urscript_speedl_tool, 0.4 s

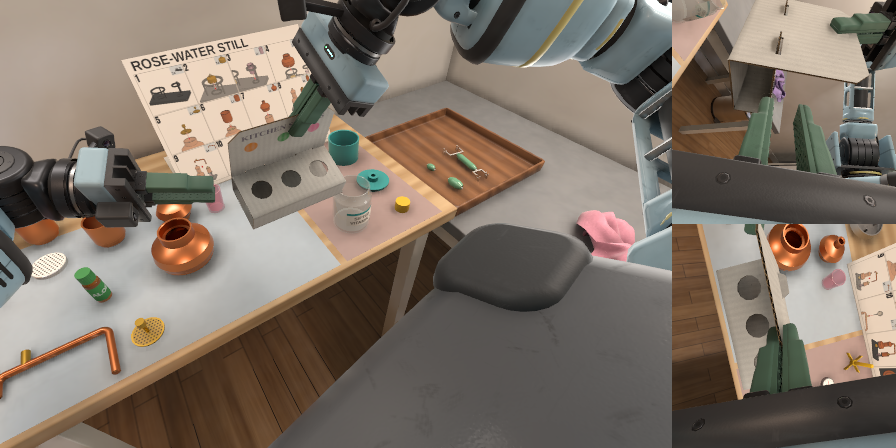R -51 222 394, -56 82 8, -49 -41 77, 1. L -171 278 329, 96 18 20, 25 -89 -38, 20. Base. Head -43 46. Camera 1321, 0 72 69, 100 0 0

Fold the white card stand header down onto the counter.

speedl(in_tool([-0.097, 0.038, 0.145, 0.49, 0.00, 0.22]), a=5) # right
rq_move(255) # right
speedl(in_tool([-0.001, 0.000, -0.029, 0.00, 0.00, 1.68]), a=5) # left
rq_move(210) # left
set_base([0.000, 0.000, 0.000])
set_head([0.00, 0.00])
